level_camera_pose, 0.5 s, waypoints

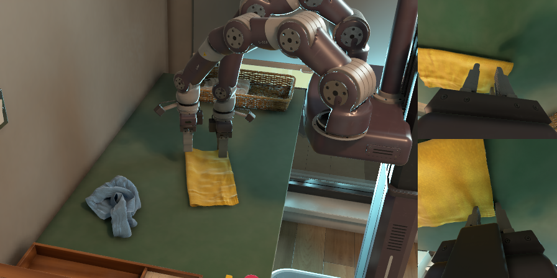R 64 950 1456, 0 100 -5, -8 5 100, 36. L -49 882 1385, 0 100 0, -7 0 100, 35. Base. Camera 1744, 1 53 85, 100 -2 0
R516738614500600495492505600036 L488720596500600500493500600035 B500500500

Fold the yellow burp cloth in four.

R516738613500600495492505600024
